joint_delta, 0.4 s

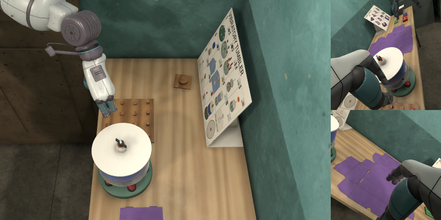R joints 54 42 -37 137 30 -104 55, 563 -149 206, 0 -1 -100, 100 0 0, 119, tips 21 -14 152, 30 130 154, 6 130 154. L joints 118 73 -105 107 112 -51 -40, 643 335 230, 1 0 -100, -44 90 0, 11, tips 21 -36 153, 23 -81 155, 8 -54 93. Torso joints 495. Base. Camera 756 -258 1098, 7 55 -83, 100 -8 3

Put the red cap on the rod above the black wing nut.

R504499501501501496500500t500500500i500500500m500500500 L524544466550383559691500t500500500i500500500m500500500 T498 B500500500
